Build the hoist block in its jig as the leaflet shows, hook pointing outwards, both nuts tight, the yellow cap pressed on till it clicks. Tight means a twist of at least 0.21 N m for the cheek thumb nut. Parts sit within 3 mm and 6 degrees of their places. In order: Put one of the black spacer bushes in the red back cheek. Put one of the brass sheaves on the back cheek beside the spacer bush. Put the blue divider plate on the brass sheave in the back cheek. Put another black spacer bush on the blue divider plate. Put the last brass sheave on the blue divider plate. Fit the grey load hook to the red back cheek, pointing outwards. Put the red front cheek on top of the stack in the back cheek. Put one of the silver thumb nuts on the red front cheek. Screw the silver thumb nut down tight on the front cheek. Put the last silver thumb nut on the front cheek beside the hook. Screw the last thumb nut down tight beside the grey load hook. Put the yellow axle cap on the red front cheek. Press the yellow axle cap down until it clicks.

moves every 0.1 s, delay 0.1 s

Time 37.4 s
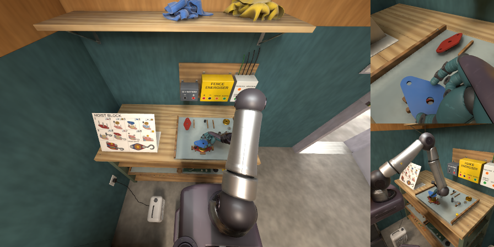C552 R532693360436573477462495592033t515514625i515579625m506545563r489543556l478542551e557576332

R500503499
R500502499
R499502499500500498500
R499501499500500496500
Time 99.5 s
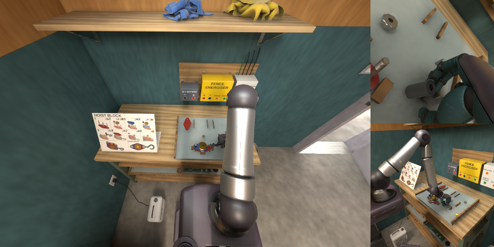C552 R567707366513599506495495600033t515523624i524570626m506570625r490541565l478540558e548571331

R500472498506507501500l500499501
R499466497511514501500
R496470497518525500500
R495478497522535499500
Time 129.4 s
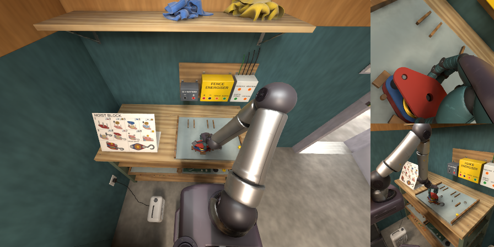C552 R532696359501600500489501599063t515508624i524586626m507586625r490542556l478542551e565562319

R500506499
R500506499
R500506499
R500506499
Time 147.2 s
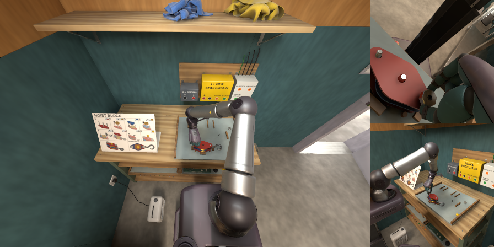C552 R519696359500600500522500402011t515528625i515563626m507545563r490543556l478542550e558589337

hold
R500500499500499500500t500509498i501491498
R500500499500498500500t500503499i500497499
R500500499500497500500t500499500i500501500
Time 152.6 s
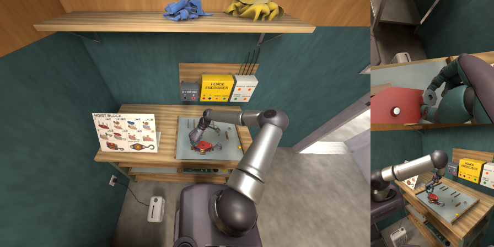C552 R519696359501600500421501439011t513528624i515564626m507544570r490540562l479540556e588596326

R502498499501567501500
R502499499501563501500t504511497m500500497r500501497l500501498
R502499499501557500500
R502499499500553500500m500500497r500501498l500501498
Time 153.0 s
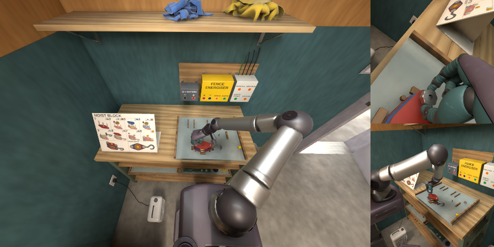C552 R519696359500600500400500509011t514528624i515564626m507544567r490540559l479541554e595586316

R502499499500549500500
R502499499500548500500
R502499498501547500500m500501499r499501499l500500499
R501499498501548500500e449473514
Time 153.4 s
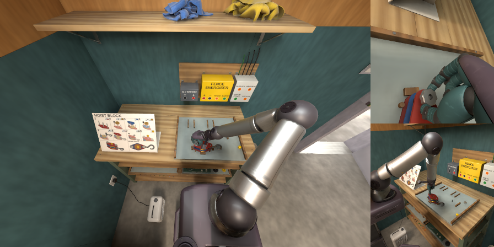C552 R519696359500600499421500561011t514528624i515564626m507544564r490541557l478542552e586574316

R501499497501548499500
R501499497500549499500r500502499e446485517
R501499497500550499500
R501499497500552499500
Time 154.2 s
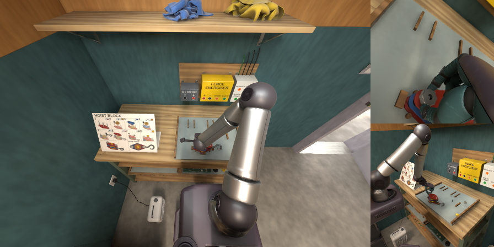C552 R519696359499600501521499598012t515528624i515564626m507545563r490543556l478541551e555566325

R499499497499555500500e473513513
R498499497499556500500
R498499497499558500500
R498499498499561500500
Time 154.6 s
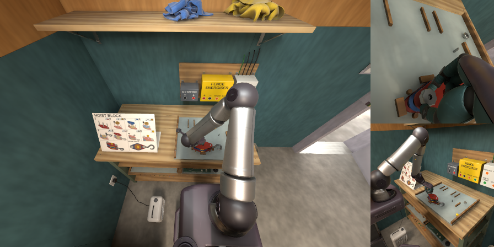C552 R519696359499600501573500568012t515528624i515564626m507545563r490543556l478541551e546569329

R498499498499564500500
R498499499499567500500e500527515
R499499499500569500500
R499499499500570500500
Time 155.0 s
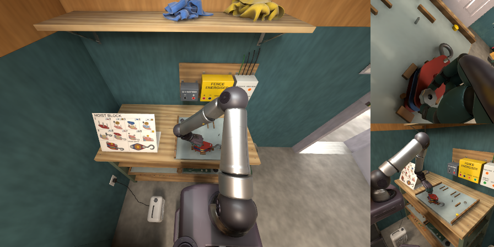C552 R519696359500600501600500504011t515528624i515564626m507545563r490543556l478541551e543576334

R499499500500571501500
R500499500499571501500
R500499500499571501500
R500499500500567501500e535516501
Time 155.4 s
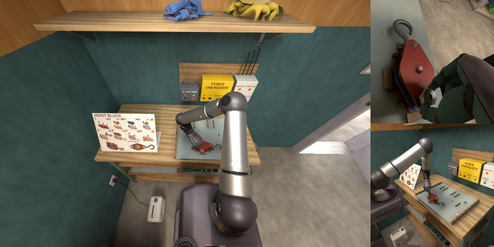C552 R519696359500600501573500432011t515528624i515564626m507545563r490543556l478541551e547584337

R501499499500548501500
R501499499500527501500
hold
hold
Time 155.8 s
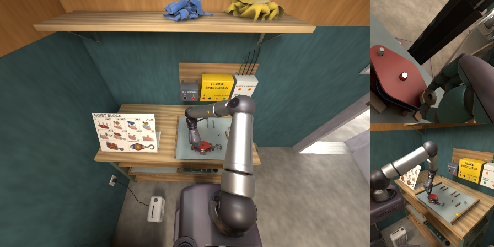C552 R519696359500600500522500402012t515528624i515564626m507545563r490543556l478541551e556588337

hold
R501499499500500500500
Rt501505499i501493498
R500499499500498500500t501500500i500499500
R500499499500497500500t500498500i500502500
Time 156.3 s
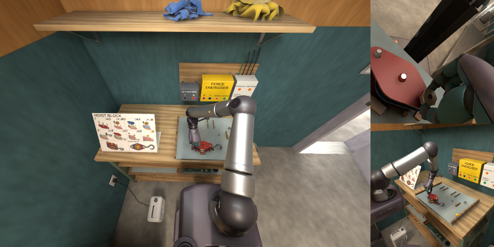C552 R519696359500600500519500402012t515527624i515564626m507545563r490543556l478541551e557588337

R500499499500496500500t500496500i500504500
R501499499500486500500t500491500i500510500m500500502r500499502l500499501
R501499500501468500500t500493500m500499506r500496504l501497503
R501499499501451500500t500496500i500505499r500499505l501498505
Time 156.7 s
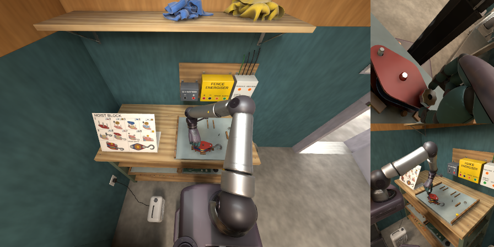C552 R519696359500600500528500404022t515521624i515572626m507545564r490543557l478541551e556588338

R500499499500438500500m499500506r500499503
R500499498500432499500m499500505r500501504
R500499499500430499500m500499505r500500503l500501503
R500499498500429499500r500501503
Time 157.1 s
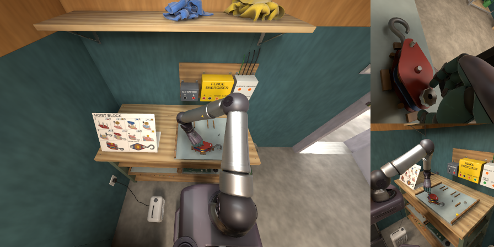C552 R519696359500600500582500443025t515519624i515574625m506544572r490541562l479539556e549585337

R500499498500429500500r500500502l500500502
R500499497500429500500l500500501
R501499497500429500500r500499501l500500501
R501499497501430500500r500499501l501500501
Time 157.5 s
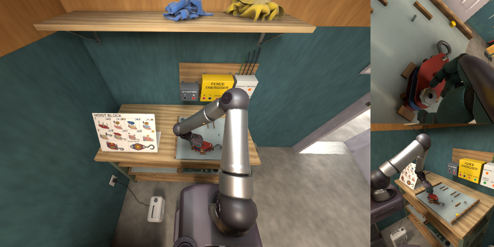C552 R519696359500600500598500519025t515519624i515574625m507543574r490541564l478540558e545577334

R501499497501431500500e516477484
R501499497501431500500r500499501
R502499498500432500500
R502499499500433500500e539486482
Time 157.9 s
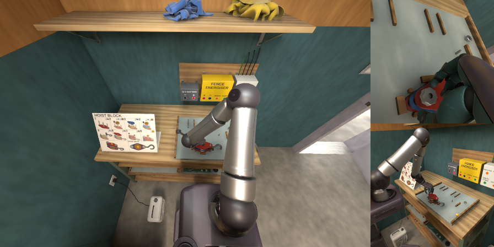C552 R519696359500600500557500582025t515519624i515574625m507543574r490540566l479539559e548569329

R503499499500434500500
R503499500500436501500
R503499500500438501500
R504499500501440501500
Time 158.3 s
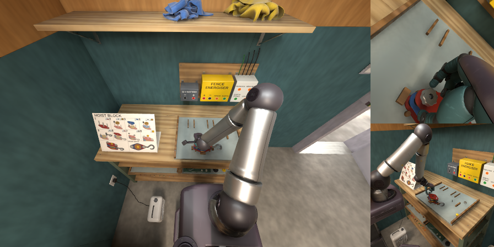C552 R519696359500600499486501599025t515519624i515574625m507543574r490540566l479539559e561565323

R504499501501442501500
R504499502501442500500
R504499502501442500500
R504499502501440500500e559549487
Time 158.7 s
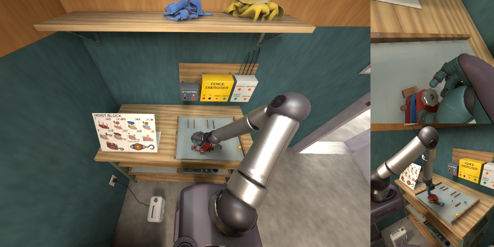C552 R519696359500600500428500569025t515519624i515574625m507543574r490540566l479539559e579569317

R503499502500437501500e548555495
R502498503500434501500
R500498502500431501500
R500499501500430501500
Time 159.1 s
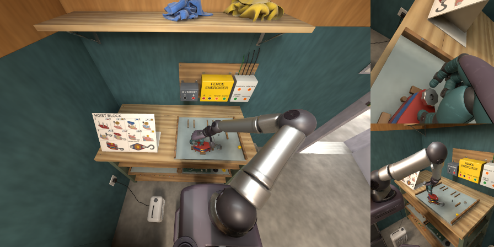C552 R519696359501600500400501505025t515519624i515574625m507543574r490540566l479539559e595585315

R499499500499430501500
R499499500499430500500
R499499500499429500500
R499499500499429500500
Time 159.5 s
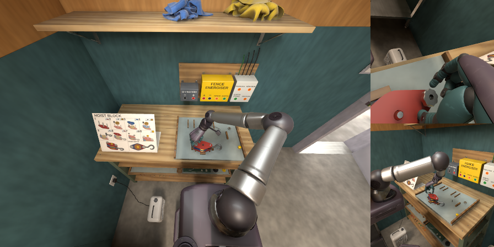C552 R519696359500600501426501433025t515519624i515574625m507543574r490540566l479539559e591598324

R499499499499429499500
R499499499499441499500
R498499499499462499500
R499500500
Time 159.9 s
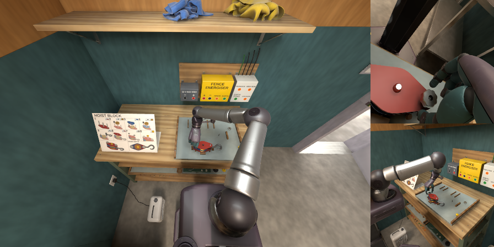C552 R519696359500600500491500400025t515519624i515574625m507543574r490540566l479539559e576601335

hold
hold
hold
R500499499501499500500t500506500i500496500
R500499499501498500500t500512500i500490500
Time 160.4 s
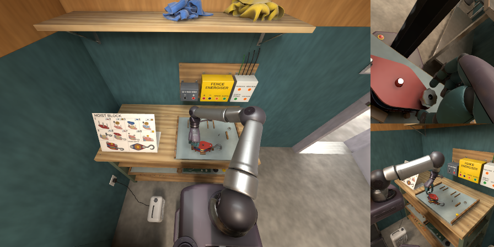C552 R519696359500600500500500400025t515519624i515574625m507543574r490540566l479539559e572601337

R500499499501499500500i500490500
R500499499500501500500t500510500i500490500
R501500499500503500500t500500499i500500499
R501500499500507500500t501504498i501496498m500500498r500501498l500500499
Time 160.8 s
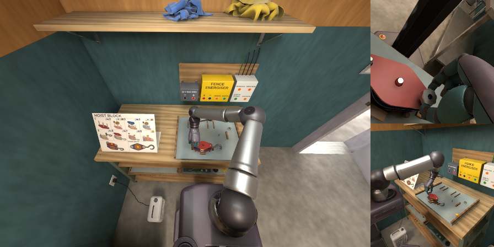C552 R519696359500600500501500400012t515528625i515566625m507543574r490540566l479539559e572601336

R501500499500524501500t501509497i501492497m500500497r500500497l500500497e518504493
R500499499500543501500i501492498m500500497r500500497
R501498499500559501500t501509498i501492498m500500497r500500497
R501498499500566500500t501510498i501492498m500500497r500500497l501501498
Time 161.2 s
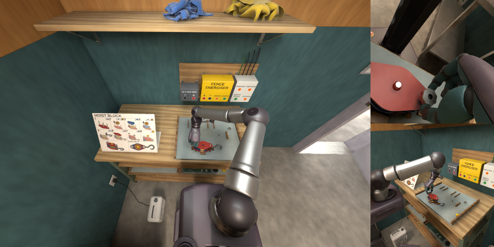C552 R519696359500600500480500402011t515528624i516565624m507543572r490540563l479540557e576601334

R501498499500570500500m500500497r500500497l501501498e548488465
R501499499500571501500m500500497r500500497l500501498
R501498499500571501500
R502499499500570501500m500500497r500501497l500500498
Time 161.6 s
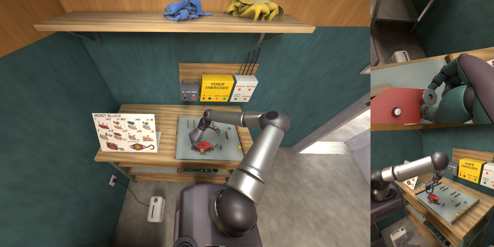C552 R519696359501600500418501442011t514529624i516565624m507543568r490540560l479541554e591597325

R502499499500565501500
R502499499501560501500t503509498i501491498m500500497l500501498
R501499499501554501500
R501499499501550500500m500501498r499501499l500501499
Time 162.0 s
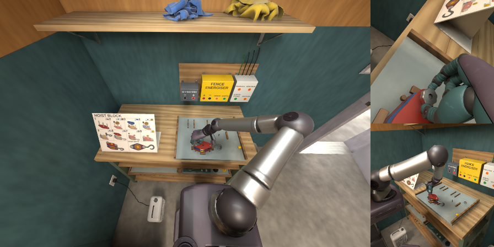C552 R519696359500600499401500512010t514529624i516566625m507543565r490541557l479541552e596587315

R501499499501548500500
R501499499501547500500
R501499499500546500500m500501500r500502499l500500499
R501499499500546500500e445473515
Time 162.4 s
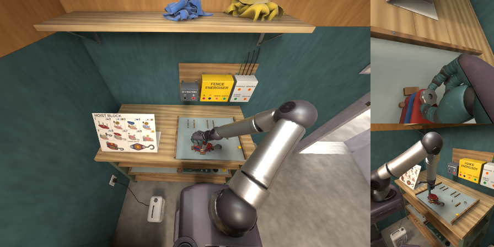C552 R519696359499600500422500563011t515529624i516566625m507544563r490542556l478542552e586573316

R501499499500547499500
R501499498501548499500e443484516
R501499498501550498500
R500500497500552498500e445495515
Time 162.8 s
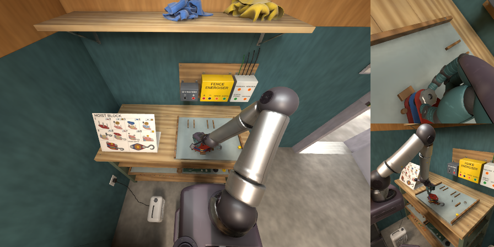C552 R519696359499600500464500593012t515529624i516565625m507545563r490543556l478542551e569566321

R500500497500553499500
R499500497500553499500
R499500497500553499500
R499499497499553499500
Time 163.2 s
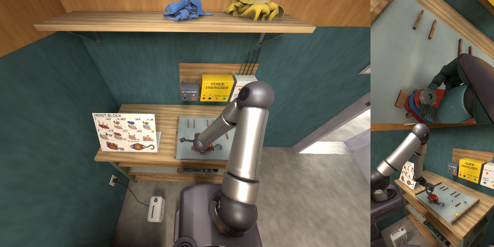C552 R519696359499600501522500598012t516529624i516565625m507545563r490543556l478542551e553565325

R499499497499553499500e473513512
R499500498499555500500
R499500498499557500500
R499499498499560500500
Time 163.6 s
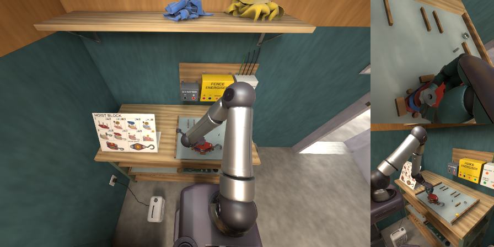C552 R519696359500600501573500568012t516529624i516565625m507545563r490543556l478542551e543568329

R499499499500564500500
R499499499500568500500
R500499499500570500500
R500499499499570501500
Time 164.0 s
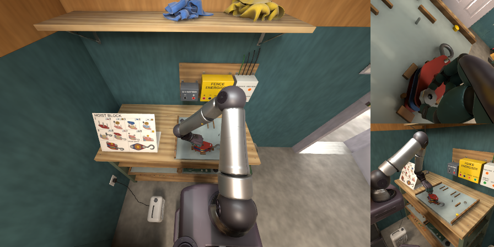C552 R519696359500600501600500505012t515529624i516565625m507545563r490543556l478542551e540575333

R500499500499571501500
R500499500499571501500
R501500499500571501500
R501500499500567501500e542521503
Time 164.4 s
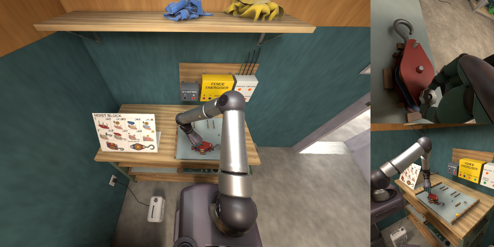C552 R519696359500600500573500432012t515529624i516565625m507545563r490543556l478542551e545582337

R501499499500548501500
R501499499499527501500e526512500
hold
R501500499500503500500
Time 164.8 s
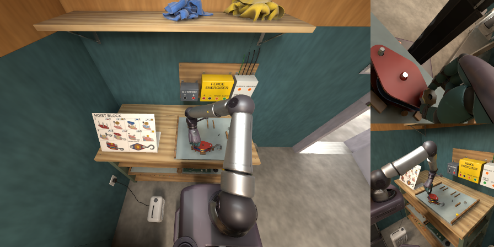C552 R519696359500600500522500402012t515529624i516565625m507545563r490543556l478542551e555587337

hold
hold
hold
R501499499500499500500t500505499i500496499
R501499499500498500500t501500500i500499500
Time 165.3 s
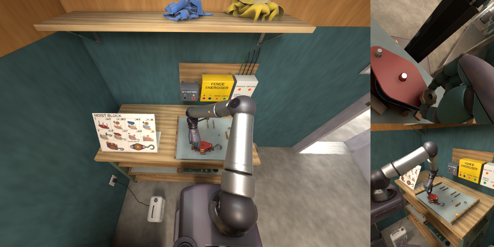C552 R519697359500600500519500402012t515529624i515565625m507545563r490543556l478542551e556588338

R501499499500497500500t500498500i500502500
R501499499500493500500t500496500i500504500
R500499499500477500500t500492500i500508500m500499503r500499502l500499501
R500499499500459500500i500506500m500499507r500496504l501497503
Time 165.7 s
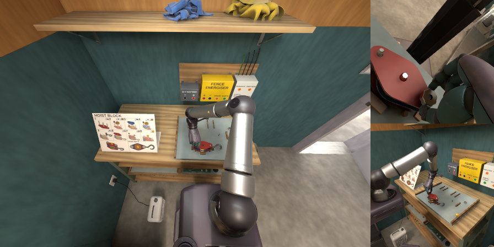C552 R519696359500600500525500403016t515525624i515568625m507545563r490543556l478542551e556588338

R499499499500443500500m500498507r500499505l500499504
R500499498500434500500m499500506r500499503l501499503
R500499498500430500500m499500504r500501505l501500506
R500499498501429500500m500500503
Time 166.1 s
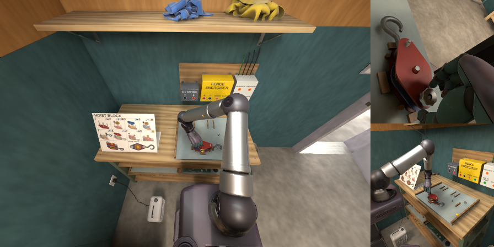C552 R519696359500600500576500435024t515519624i515573625m506543571r490541561l478540555e549586338

R500499498501429500500i500501500m500500502
R500499498501429499500r500500502l500500501
R500499498500429499500r500499501
R500499497500429499500m500500501r500499501
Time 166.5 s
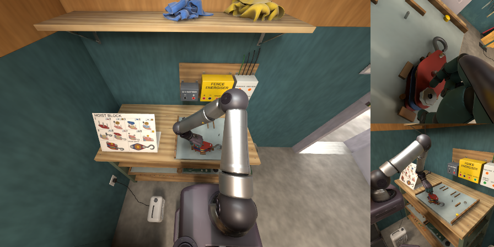C552 R519697359500600500600500509025t515519624i515574625m506543574r490541565l479539559e545578335

R501499497500430500500r500499501
R502499497500430500500e519478483
R502499497500431500500
R502500498500432500500
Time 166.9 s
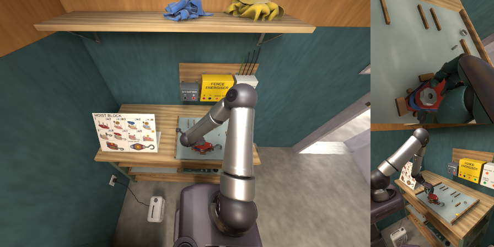C552 R519696359500600500563500577025t515519624i515574625m506543574r490540566l479539559e547570330

R502499499500433501500e545490482
R503499499500435501500
R504499500500437501500
R504499500501439501500
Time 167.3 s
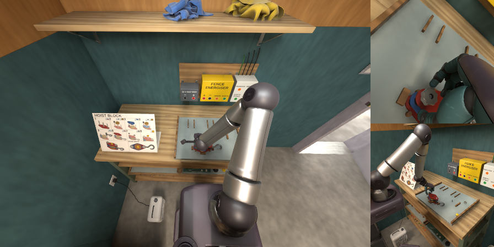C552 R519697359500600499494501600025t515519624i515574625m506543574r490540566l479539559e559565324

R504499501501441501500
R504499501501442501500
R504499502501443500500
R504499502501442500500e563546484
